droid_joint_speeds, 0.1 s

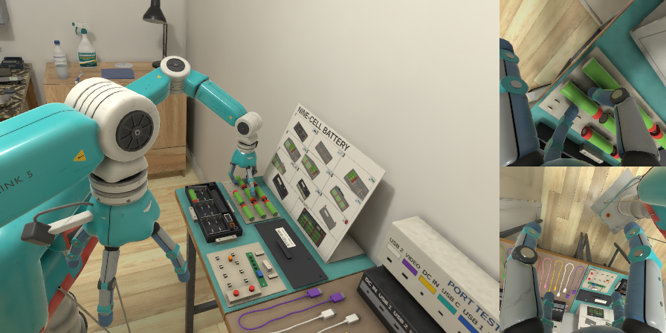R joints 151 75 -105 106 138 -99 -33, 345 -238 329, 0 0 -100, 0 100 0, 126, tips 0 -73 123, 72 0 123, 0 72 123, -72 0 123. L joints 102 85 -108 98 -73 70 53, 468 440 23, -1 0 -100, 89 45 -1, 22, tips 0 18 123, 96 0 109, 0 -17 123, -96 0 109. Torso joints 306. Base. Camera 484 -544 699, 1 85 -53, 99 6 11

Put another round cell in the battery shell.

[0.00, 0.00, 0.00, 0.00, 0.00, 0.00, 0.00, 0.00, 0.000, 0.000, 0.000, 0.000, 0.000, 0.000, 0.000, 0.000, 0.000, 0.000, 0.000, 0.000, 0.00, 0.00, 0.00, 0.00, 0.00, 0.00, 0.00, 0.82, 0.000, 0.000, 0.000, 0.000, 0.000, 0.000, 0.000, 0.000, 0.000, 0.000, 0.000, 0.000, 0.000, 0.000, 0.000, 0.00]
